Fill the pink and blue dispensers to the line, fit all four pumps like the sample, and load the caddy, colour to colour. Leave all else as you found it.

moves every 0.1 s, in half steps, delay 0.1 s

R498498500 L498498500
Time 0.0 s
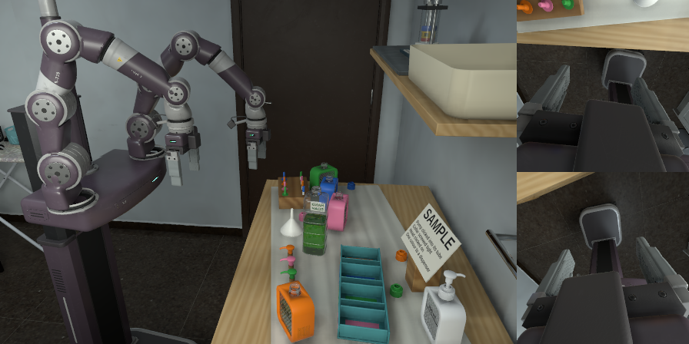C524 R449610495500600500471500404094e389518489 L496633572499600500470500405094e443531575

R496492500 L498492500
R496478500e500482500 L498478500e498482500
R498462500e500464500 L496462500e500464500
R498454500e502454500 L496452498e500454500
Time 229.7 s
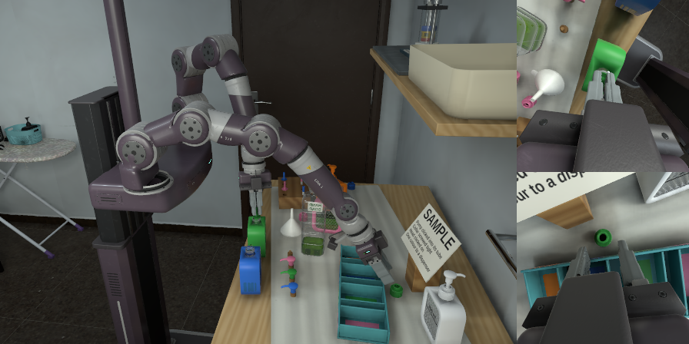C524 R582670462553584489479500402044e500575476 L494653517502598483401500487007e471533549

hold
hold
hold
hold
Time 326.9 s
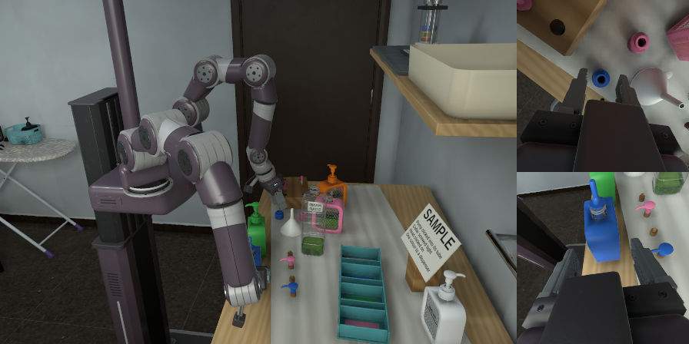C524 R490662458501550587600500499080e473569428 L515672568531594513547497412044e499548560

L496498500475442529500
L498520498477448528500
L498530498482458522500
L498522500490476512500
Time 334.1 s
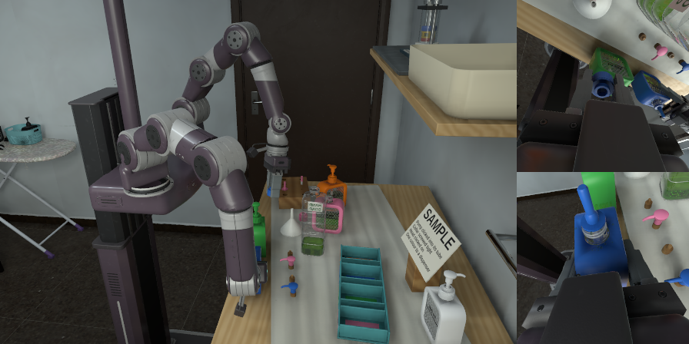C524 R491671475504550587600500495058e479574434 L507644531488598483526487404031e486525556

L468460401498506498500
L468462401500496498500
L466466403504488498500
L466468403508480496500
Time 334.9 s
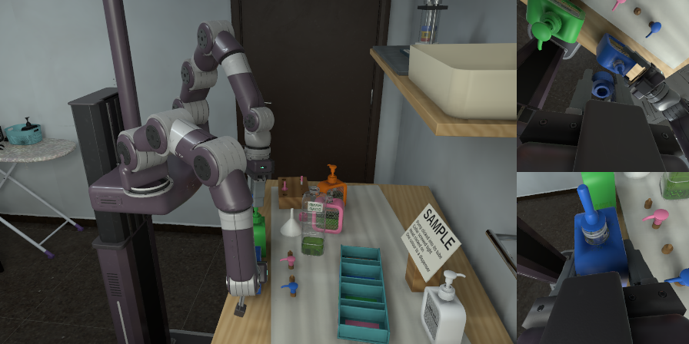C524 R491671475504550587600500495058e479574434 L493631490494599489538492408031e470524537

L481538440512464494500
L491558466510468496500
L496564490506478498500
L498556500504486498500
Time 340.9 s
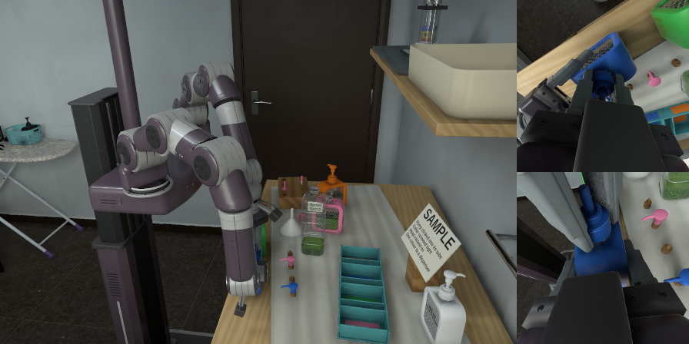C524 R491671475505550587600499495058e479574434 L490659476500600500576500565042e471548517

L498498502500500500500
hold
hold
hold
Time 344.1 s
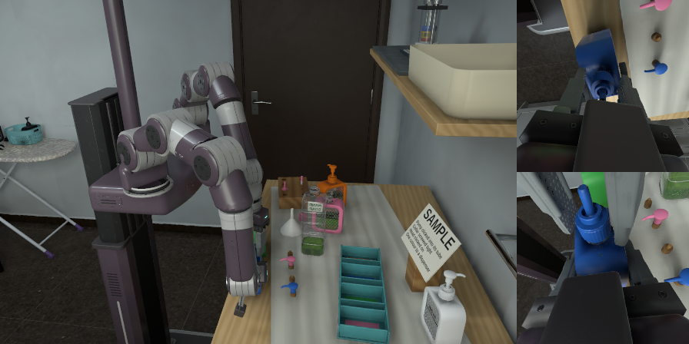C524 R491671475504550587600500495058e479574434 L490659476500600500592500461050e471548517

L498498502500434498460
L498498502498474498460
L500498502498496500490
L500498502500500500490
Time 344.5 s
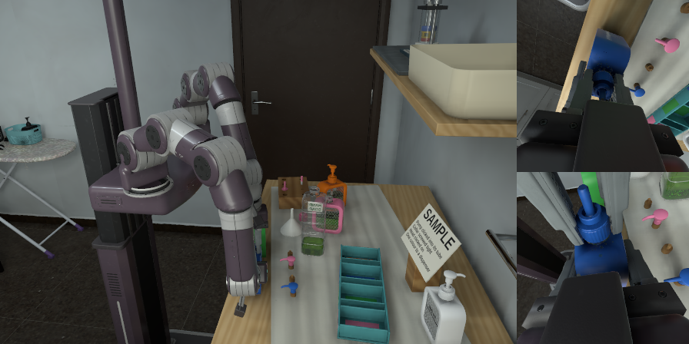C524 R491671475505550587600499495058e479574434 L490659476500600500600500510030e471548517

L500498502500500500490
hold
hold
hold
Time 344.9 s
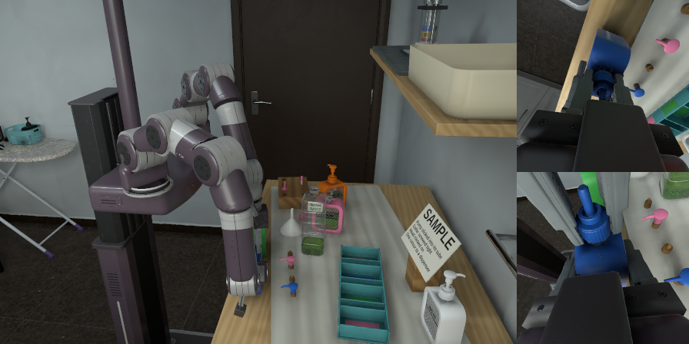C524 R491671475504550587600500495058e479574434 L490659476500600501600500510030e471548517

hold
hold
hold
L500498502500546498500
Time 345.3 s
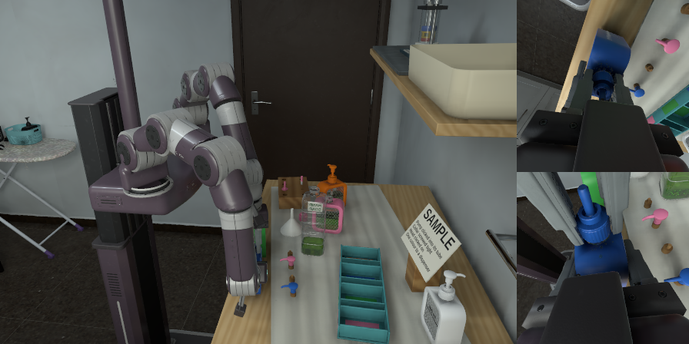C524 R491671475504550587600500495058e479574434 L490659476500600501600500510030e471548517

L500498502500590498500
L500498502500610500500
L500498502500612500500
L500498502500614500500
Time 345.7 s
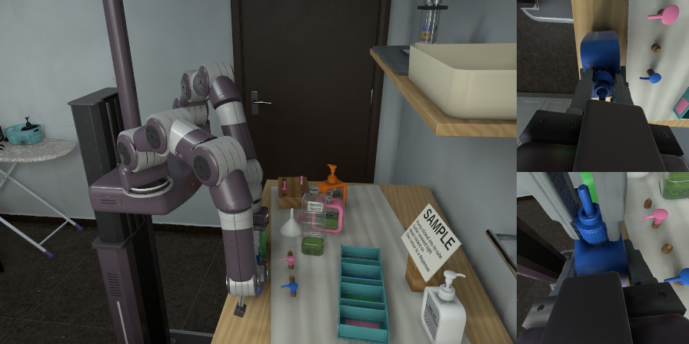C524 R491671475505550587600500495058e479574434 L490659476500600501592500460030e471548517

L498498502500612500500
L498498502500612498500
L498498502500612498500
L498498502500612500500
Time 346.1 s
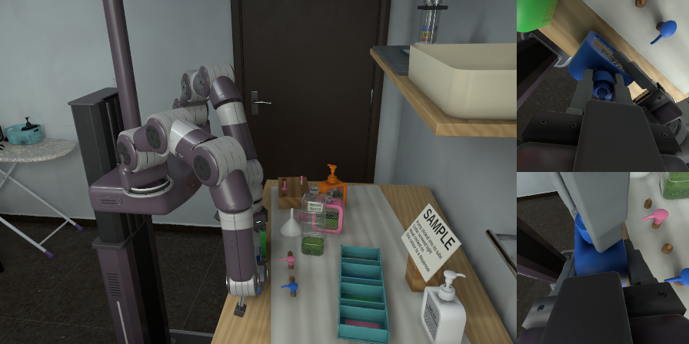C524 R491671475504550587600500495058e479574434 L490659476500600500534500406030e471549518

L498498502502612500500
L498498502502610498500
R498498502 L496498504500612498500
L496498504500612498500
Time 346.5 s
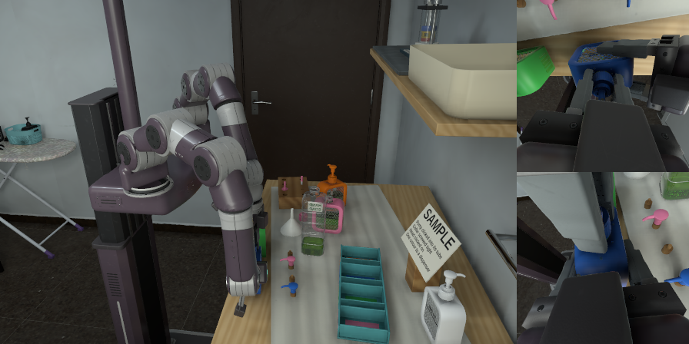C524 R491671475505550587600499495058e479574434 L490660476500600500455500410030e471549517

L498498504502612498500
L498498504502612498500
L498498504502612498500
L498496504500612498500
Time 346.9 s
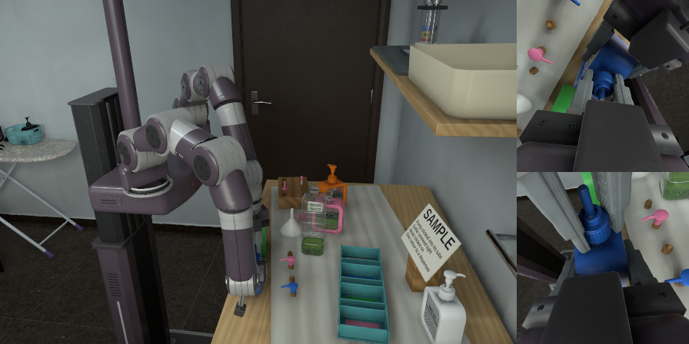C524 R491671475505550587600499495058e479574434 L490660476499600500404499471030e471549517

L498496504500612498500
L500496504500614498500
L500498504500612498500
L500498504500614498500
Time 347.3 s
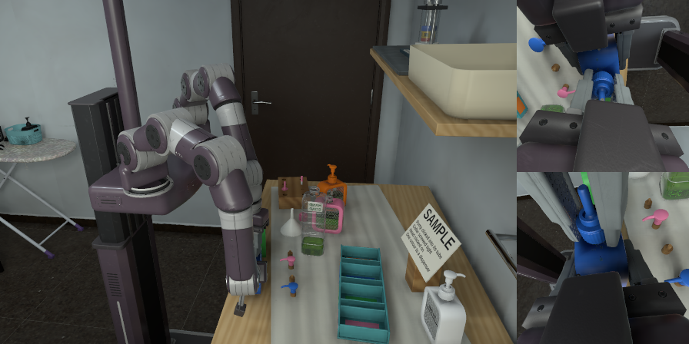C524 R491671475505550586600499495058e479574434 L490660476499600500413499549030e471549517

L500498506500612496500
L498498504500618498490
L498498504500618498490
L498498504500620500490
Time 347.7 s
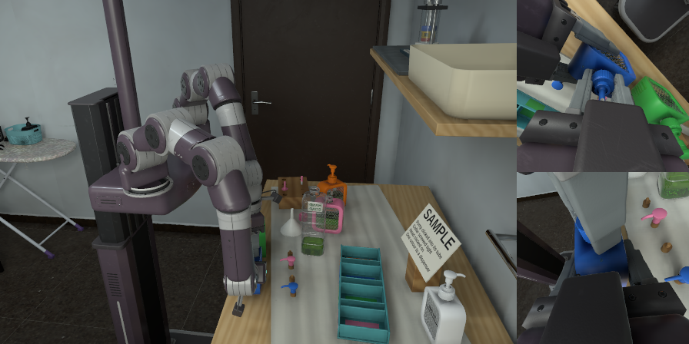C524 R491671475506550586600499493058e478574434 L490660476500600500472500596031e471549518

L496498506500618500500
L498498506500618500500
L498498504500610500500
L498498504502574500500
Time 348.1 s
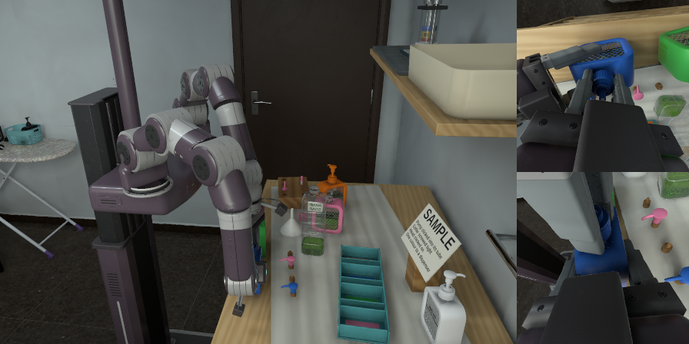C524 R491671475506550586600500493058e478574434 L490660476500600500551500586032e471549518

hold
hold
hold
hold
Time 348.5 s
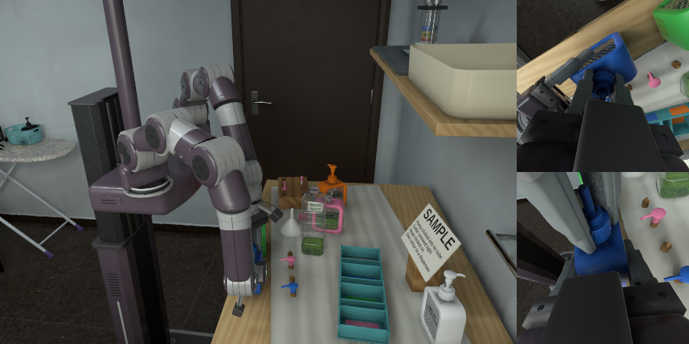C524 R491671475507550586600500492058e478574434 L490660476500600500574500568030e471549518

hold
hold
hold
hold
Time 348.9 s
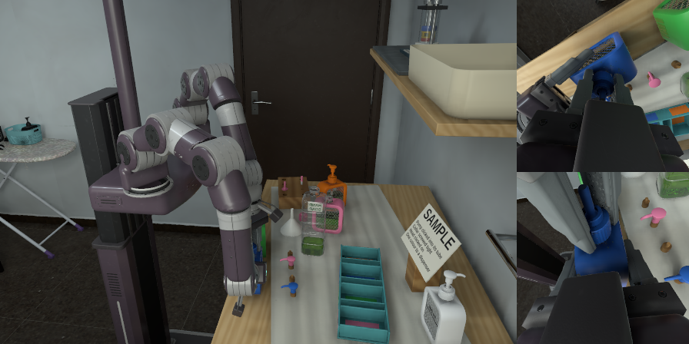C524 R491671475507550586600500492058e478574434 L490660476500600500574500568030e471549518

hold
hold
hold
hold
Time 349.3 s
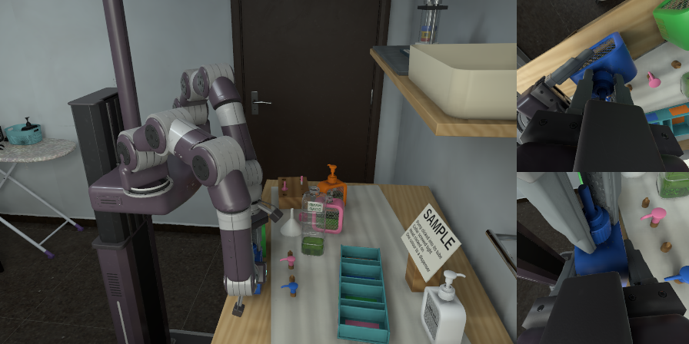C524 R491671475507550586600500492058e478574434 L490660476500600500574500568030e471549518

hold
hold
hold
hold
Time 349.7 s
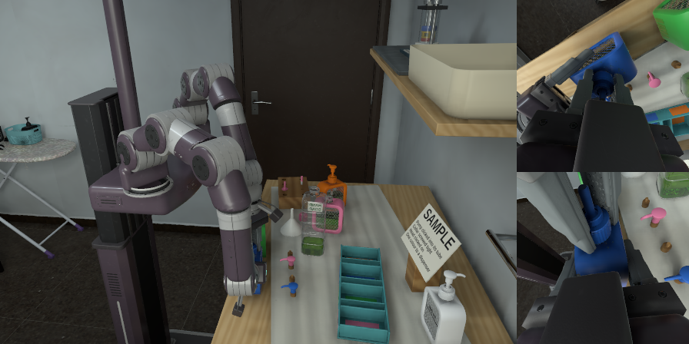C524 R491671475507550586600500492058e478574434 L490660476500600500574500568030e471549518

hold
hold
hold
hold
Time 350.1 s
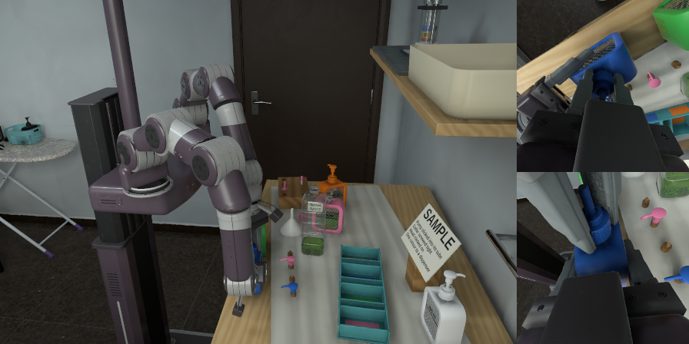C524 R491671475507550586600500492058e478574434 L490660476500600500574500568030e471549518

hold
hold
hold
hold
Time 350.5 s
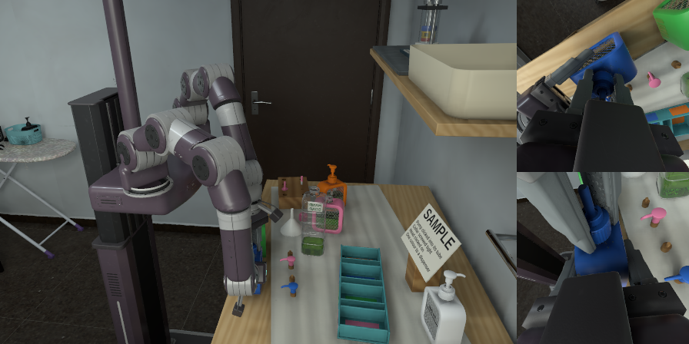C524 R491671475507550586600500492058e478574434 L490660476500600500574500568030e471549518

hold
hold
hold
hold
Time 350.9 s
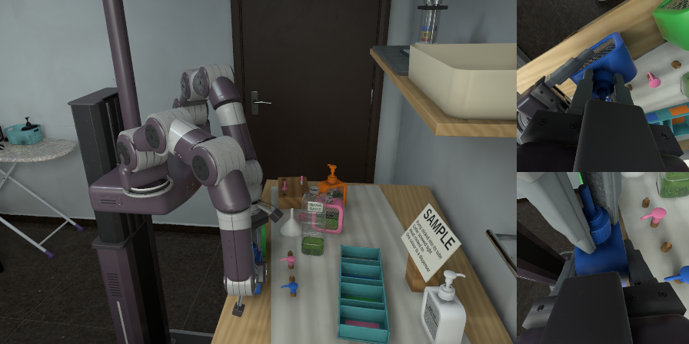C524 R491671475507550586600500492058e478574434 L490660476500600500574500568030e471549518

hold
hold
hold
hold
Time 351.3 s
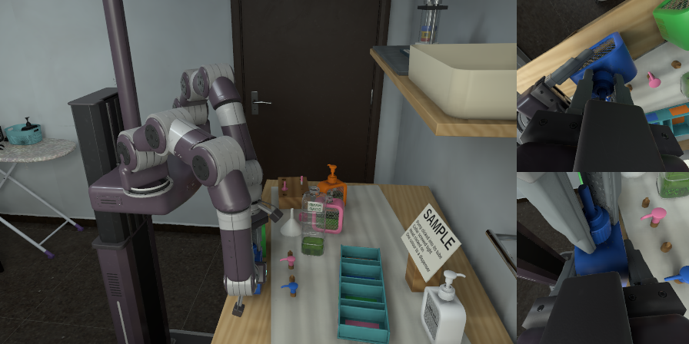C524 R491671475507550586600500492058e478574434 L490660476500600500574500568030e471549518

hold
hold
hold
hold
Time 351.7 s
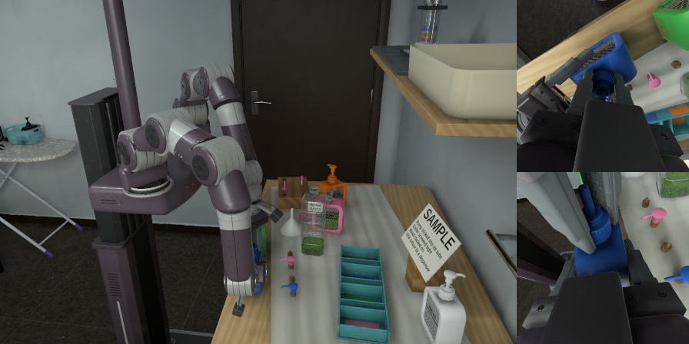C524 R491671475507550586600500492058e478574434 L490660476500600500574500568030e471549518

hold
R496498502500494500522 L498500504500508500520
hold
hold
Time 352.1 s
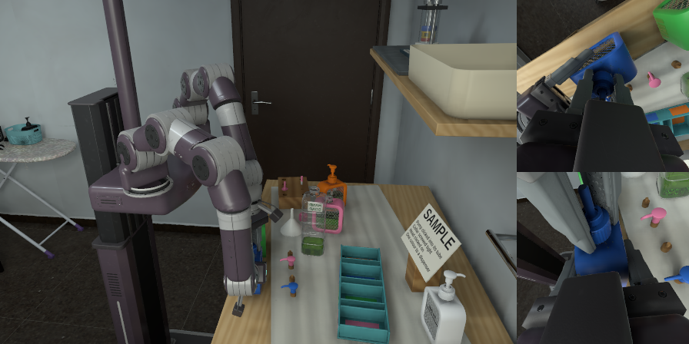C524 R491671475507550586600500492063e478574434 L490660476500600500574500567035e471549518

hold
L500496502
R498488486 L498476502
R497472460 L498446502
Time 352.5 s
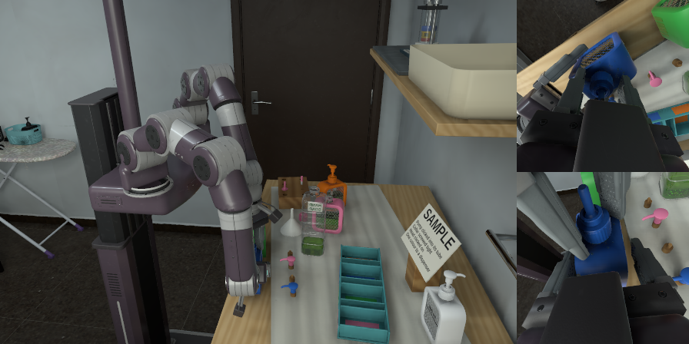C524 R491671475505550587600500494080e478574434 L490660476500600500576500565050e471549518

R495458436 L498424502500494498500
R492448424 L498418506500486498500
R493460442 L498440506500488500500
R497480474 L500472504
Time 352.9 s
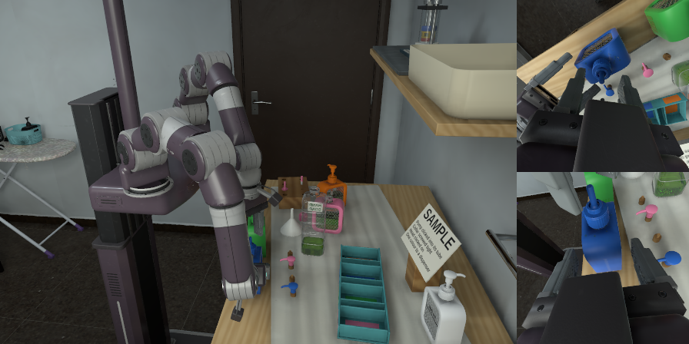C524 R490663463505550586600500494080e473569429 L490647477501600500573500568050e468540522

R500494498500498500465e492506506 L500494504502498500480e502500500
R516480504498502498500e496486516 L504486514502484500500
R538448505494506498500e504454522 L505468530502462500500e500488504
R564434507488518496500 L509458552500442498500
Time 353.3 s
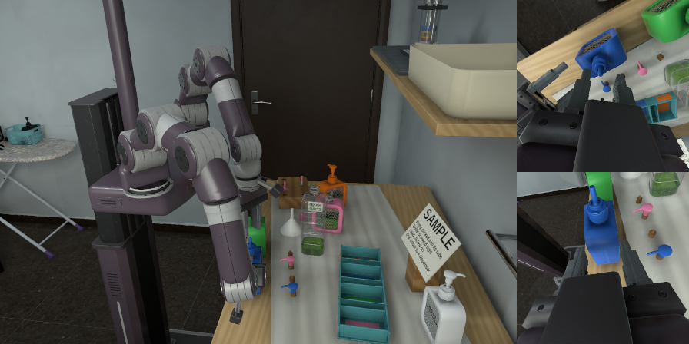C524 R491660459505550586600500494045e471567430 L490643477500600501569499573030e468537524

R582446514480530494500 L512466574500428496500
R588460516472544491500 L518476588502416496500
R582474512468554491500 L520486592502406498500
R568484506468560491500 L522494595502400496500
